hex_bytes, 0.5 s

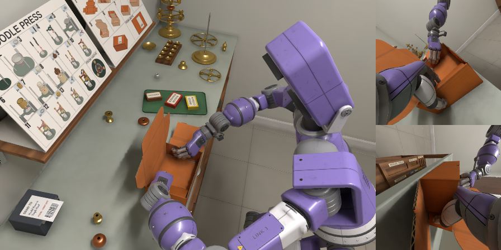R 33 968 825, -79 59 17, -21 0 -98, 0, tips 15 38 124, 21 53 125, 4 52 125, -13 52 121. L -19 950 621, -15 96 24, -27 19 -94, 46, tips 15 -18 124, 21 -79 125, 4 -79 125, -12 -76 122. Base. Camera 1000, 6 69 72, 100 -8 0

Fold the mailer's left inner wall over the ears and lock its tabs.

800800800800800800FFF8008008008008008008008008008008008008208568B16E581683CAA98097C17FA7FF837807801842806801832800800800800
